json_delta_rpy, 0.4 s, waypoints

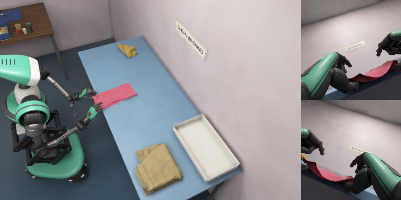R 496 -71 827, 86 41 -30, 33 0 94, 32, tips 16 14 124, 15 79 126, 6 44 74, -10 40 66, -22 39 59. L 491 54 828, 87 -40 -29, -32 0 -95, 32, tips 15 -14 124, 15 -79 125, 6 -44 74, -10 -40 66, -22 -39 59. Base. Camera 352 -1274 2320, 28 57 -77, 91 -42 2

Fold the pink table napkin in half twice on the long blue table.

{"right": {"position": {"x": 0.6, "y": -0.4, "z": 0.0}, "rotation": {"roll": 0.1, "pitch": 0.9, "yaw": 0.0}, "thumb": {"thumb_x": 0.2, "thumb_y": 0.0, "thumb_z": 0.0}, "index": {"index_x": 0.0, "index_y": 0.1, "index_z": 0.0}, "middle": {"middle_x": 0.0, "middle_y": -0.1, "middle_z": 0.0}, "little": {"little_x": 0.2, "little_y": -0.1, "little_z": 0.0}}, "left": {"position": {"x": -1.0, "y": -2.1, "z": 1.5}, "rotation": {"roll": 0.1, "pitch": 1.2, "yaw": -0.4}, "thumb": {"thumb_x": -0.9, "thumb_y": -0.5, "thumb_z": 0.0}, "index": {"index_x": 0.0, "index_y": -0.2, "index_z": 0.0}, "middle": {"middle_x": 0.0, "middle_y": -0.2, "middle_z": 0.1}, "ring": {"ring_x": -0.1, "ring_y": 0.0, "ring_z": -0.2}, "little": {"little_x": 0.2, "little_y": 0.0, "little_z": 0.1}}, "base": {"forward": 0.1, "left": 0.0, "turn_left": 0.0}}
